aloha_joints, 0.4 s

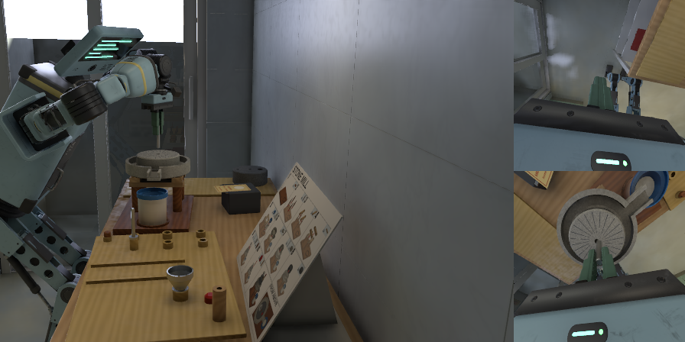R joints 148 55 -90 109 -66 106 -93, 443 -276 1074, -1 0 -100, -49 -87 1, 11. L joints 156 67 -91 123 119 -109 60, 367 314 1081, 1 2 -100, -1 -100 -2, 0. Torso joints 356. Base. Camera 558 -1931 1358, 12 96 -24, 99 -12 3
[2.730, 1.170, -1.590, 2.145, 2.077, -1.902, 1.039, 0.00, 2.592, 0.958, -1.574, 1.903, -1.158, 1.856, -1.624, 0.10, 0.356, 0.000, 0.000, 0.000]

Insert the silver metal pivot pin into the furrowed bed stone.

[2.730, 1.171, -1.590, 2.145, 2.077, -1.901, 1.038, 0.00, 2.571, 0.955, -1.576, 1.922, -1.171, 1.830, -1.604, 0.00, 0.356, 0.000, 0.000, 0.000]
